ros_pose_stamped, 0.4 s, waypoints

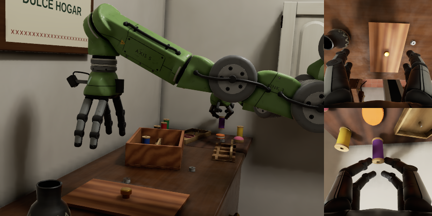R 504 -731 108, -3 -71 -71, 100 -4 0, 25, tips 18 -19 147, 18 21 146, -18 15 145, -18 -12 145. L 638 243 171, 0 0 -100, 0 -100 0, 126, tips 18 74 147, 18 -74 147, -18 -74 147, -18 74 147. Base. Camera 249 1006 359, 30 -94 -14, -95 -31 5
right_pose: {position: {x: 0.5042, y: -0.7307, z: 0.1082}, orientation: {x: 0.667, y: 0.639, z: -0.275, w: 0.266}}
right_gripper: {position: 0.0246}
right_thumb: {thumb_x: 0.0183, thumb_y: -0.0192, thumb_z: 0.1466}
right_index: {index_x: 0.0184, index_y: 0.0213, index_z: 0.1465}
right_middle: {middle_x: -0.0184, middle_y: 0.0148, middle_z: 0.1452}
right_ring: {ring_x: -0.0184, ring_y: -0.0123, ring_z: 0.1452}
left_pose: {position: {x: 0.6376, y: 0.2434, z: 0.1707}, orientation: {x: -1.000, y: 0.000, z: 0.000, w: 0.000}}
left_gripper: {position: 0.1261}
left_thumb: {thumb_x: 0.0184, thumb_y: 0.0740, thumb_z: 0.1466}
left_index: {index_x: 0.0184, index_y: -0.0741, index_z: 0.1465}
left_middle: {middle_x: -0.0184, middle_y: -0.0741, middle_z: 0.1465}
left_ring: {ring_x: -0.0184, ring_y: 0.0741, ring_z: 0.1465}
base: {forward: 0.0000, left: 0.0000, turn_left: 0.000}

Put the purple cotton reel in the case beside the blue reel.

right_pose: {position: {x: 0.5683, y: -0.5975, z: 0.1427}, orientation: {x: 0.563, y: 0.731, z: -0.236, w: 0.304}}
right_gripper: {position: 0.0100}
right_thumb: {thumb_x: 0.0183, thumb_y: -0.0143, thumb_z: 0.1451}
right_index: {index_x: 0.0184, index_y: 0.0149, index_z: 0.1449}
right_middle: {middle_x: -0.0184, middle_y: 0.0147, middle_z: 0.1453}
right_ring: {ring_x: -0.0184, ring_y: -0.0121, ring_z: 0.1452}
left_pose: {position: {x: 0.6376, y: 0.2440, z: 0.1705}, orientation: {x: -1.000, y: 0.000, z: 0.000, w: 0.000}}
base: {forward: 0.0001, left: 0.0002, turn_left: 0.000}
